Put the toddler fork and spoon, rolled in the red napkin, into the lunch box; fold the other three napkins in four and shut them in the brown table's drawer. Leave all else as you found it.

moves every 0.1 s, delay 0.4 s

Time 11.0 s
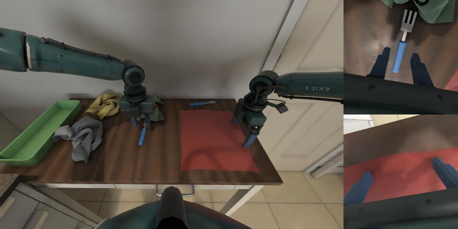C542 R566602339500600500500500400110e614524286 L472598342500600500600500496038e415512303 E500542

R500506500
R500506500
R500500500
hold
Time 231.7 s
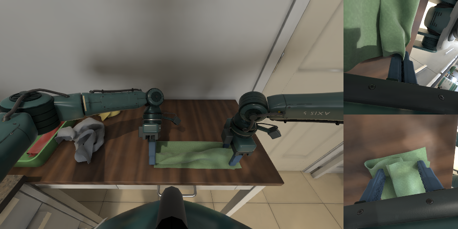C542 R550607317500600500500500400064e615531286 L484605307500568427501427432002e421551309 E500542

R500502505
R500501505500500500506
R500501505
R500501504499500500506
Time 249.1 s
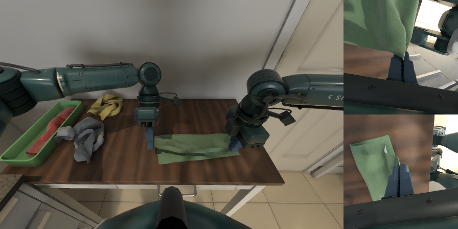C542 R547589313500600500511500401002e616526283 L484589312500586450500450414002e416536308 E500542

R500462499 L499461497509500500500
R500461498500502500500 L499460497509500500500
R500460498 L500460497509500500500
R501461498499502500500 L500461496509500500500
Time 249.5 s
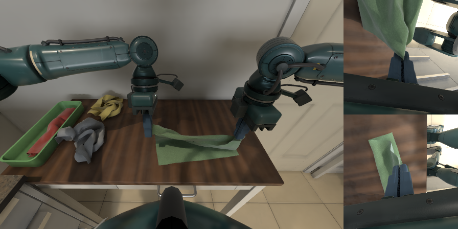C542 R548574313500600500507500400002e616520282 L484575313500594465499465406002e413526306 E500542

R501464498499502499500 L500463496509500500500e499475489
R500467498500502499500e494484496 L499466497510500500500
R500470498500502500500e495485496 L500470498510500500500
R500476499500502500500 L500476499509500500500
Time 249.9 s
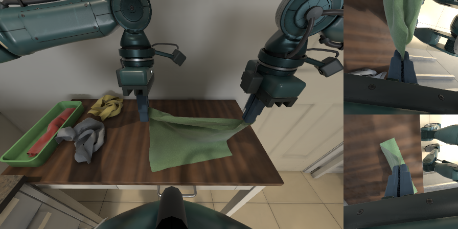C542 R548557312500600500504500400002e615514280 L483558312500598479499479402002e412516303 E500542

R500483499500502500500 L500482499508500500500
R500491500 L500490500506500500500
R500497500
hold
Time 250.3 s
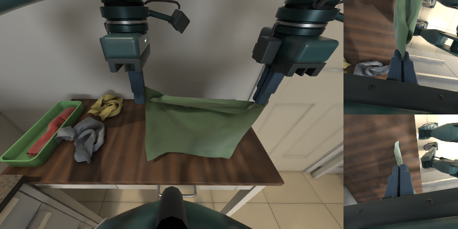C542 R548542311500600500501500400002e613507279 L483543311500600493500493400002e412506298 E500542

hold
L500500500
hold
hold
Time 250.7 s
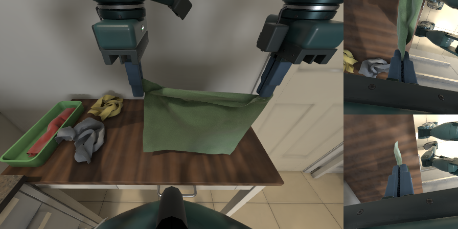C542 R548539311500600500500500400002e612505278 L483540311500600500500500400002e411503296 E500542

hold
hold
hold
hold
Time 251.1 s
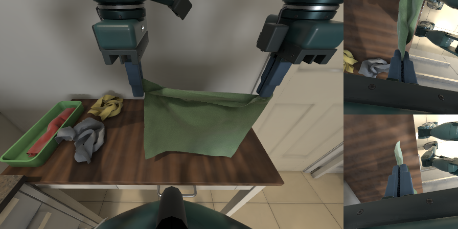C542 R548539311500600500500500400002e612505278 L483540311500600500500500400002e411503296 E500542

hold
hold
hold
hold
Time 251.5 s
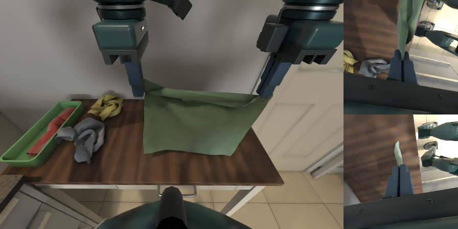C542 R548539311500600500500500400002e612505278 L483540311500600500500500400002e411503296 E500542

hold
hold
hold
L500501499
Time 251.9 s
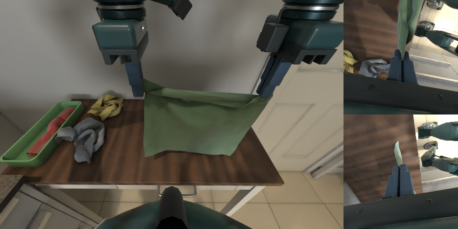C542 R548539311500600500500500400002e612505278 L483540311500600500500500400002e411503296 E500542

R500502497 L500506497
R500504493 L499513494
R500506491 L499519491
R501507490 L499523490
R501508490 L499524491
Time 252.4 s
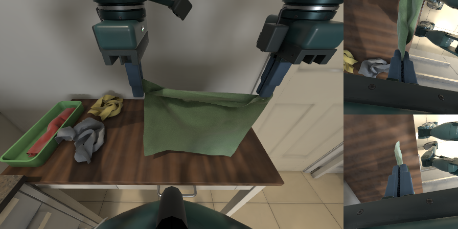C542 R548539311500600500500500400002e612505278 L483540311500600500500500400002e411503296 E500542

R500509493 L500523494
R500512501 L500521501
R500514509 L500519509
R500516516 L500517516e501506503
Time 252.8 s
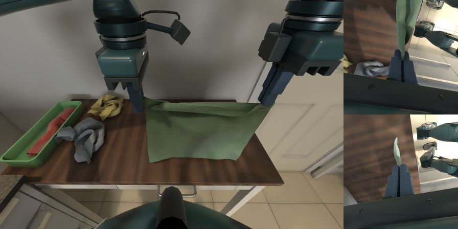C542 R548542307500600500500500400002e614507277 L483549307500600500500500400002e409506297 E500542

R500517519 L500516520500499500500
R501518520 L499516521
R500518521e496504507 L499516521
R500517520 L500516520
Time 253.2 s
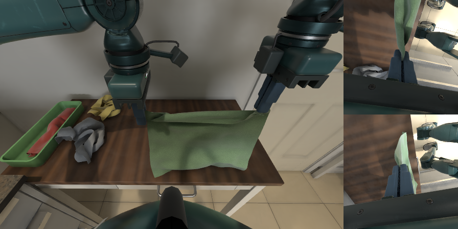C542 R548547309500600500500500400002e614509278 L483558308500600500500500400002e408511299 E500542

R500516519 L500516519
R500517519 L500516519
R500517519 L500516519
R500516519 L500517519
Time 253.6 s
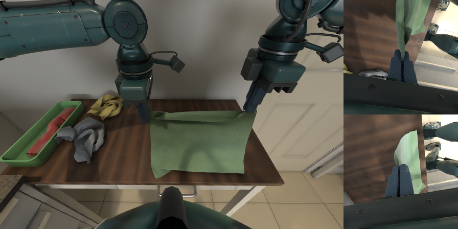C542 R548555317500600499500499400002e613511281 L483565317500600500501500400002e409514301 E500542

R500516519 L500516519
R500517519 L500516520
R500517519 L499516520
R501517520 L499517519e506506504
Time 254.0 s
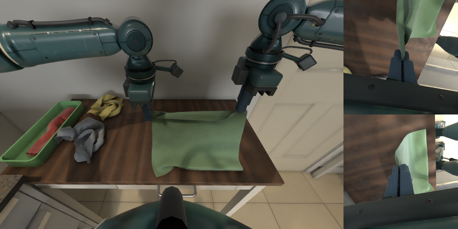C542 R548562326500600500500500400002e611514285 L483572326500600500500500400002e410519303 E500542

R500517520 L500517520
R500518521 L500518521
R500519522 L500519523
R500521524 L500520524
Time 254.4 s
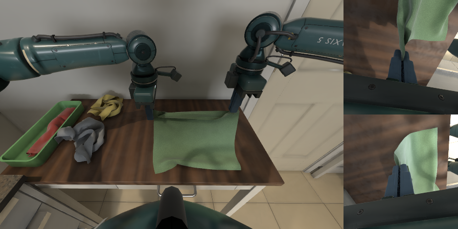C542 R548569334500600500500500400002e608517289 L483579334500600499500499400002e413523305 E500542

R500521524e489508511 L500521524
R501520523e488507511 L499520524
R500519521e488506510 L500518522
R500516517e490506508 L500515518
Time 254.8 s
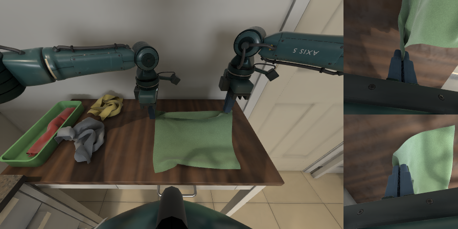C542 R548577344500600500500500400002e605521294 L483587344500600499501499400002e416527307 E500542

R500512513e493507506 L500512513
R500506507 L499506507
L500502502
hold
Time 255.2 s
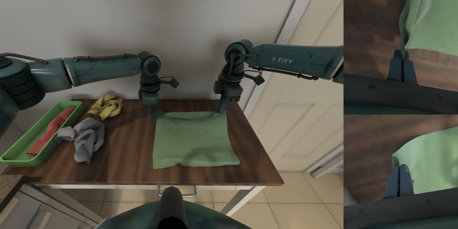C542 R548586354500600499500499400002e599525299 L483596354500600499501499400002e421533310 E500542

hold
hold
hold
hold
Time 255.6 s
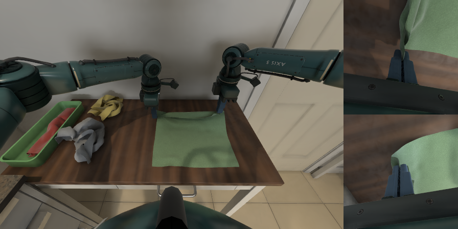C542 R548589356500600500500500400002e597527300 L483599356500600500501500400002e423535310 E500542

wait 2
R500496496499500500500 L500496496499501501500
R501492492497500500500 L500492491497501501500
R501489488496500500500 L501489486496500500500
R500489485496500500500 L501488484496500500500
R501489484496500500500 L500488482496500500500
R501490484495500500500 L500490483496500500500
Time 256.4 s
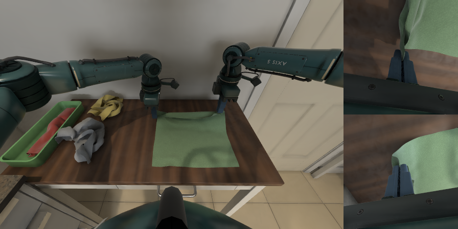C542 R548588355500600499500499400002e598526300 L483598355500600499500499400002e423534310 E500542

R501494485494500500500 L501494483494500500500
R501497486493500500500 L501496484493500500500e500498500
R501498486492500500500 L501498485492500500500e501498500
R501498487492500500500 L501498485492500500500
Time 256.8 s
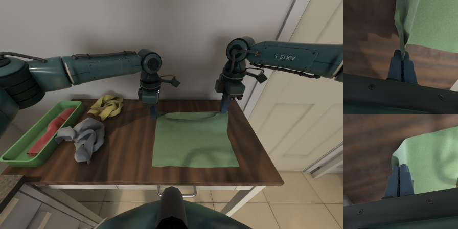C542 R548583349500600493500493400002e600524298 L483593348500600493500493400002e421532310 E500542

R501499487492500500500 L501499484492500500500
R501499487492500499500 L500499484492500500500
R501501487491500499500 L500501485491500500500
R501503488491500500500 L501502485490500500500
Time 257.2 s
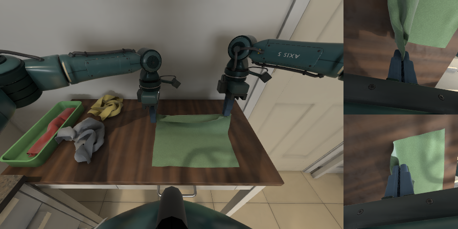C542 R549581343500598483500483402002e601524298 L483591341500598482500482402002e420531309 E500542

R501505488490500500500 L501504485490500500500
R501506488490500500500 L500505486491500500500
R501507488490500500500 L500506486490500500500
R501507489490500500500 L500506486490500500500
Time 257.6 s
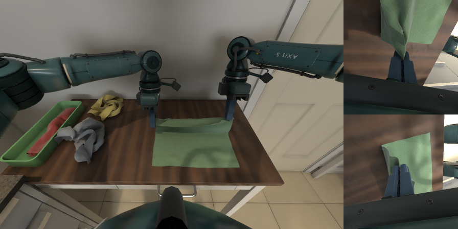C542 R549581337500595470500470405002e600525298 L483591334500595470500470405002e420533310 E500542

R501508489490500500500 L500506485490500500500
R501508488490500500500 L500507485490500500500
R501510487491500500500 L500509485490500501500e503506501
R501512486491500500500e498506502 L500510484491500501500e502508500
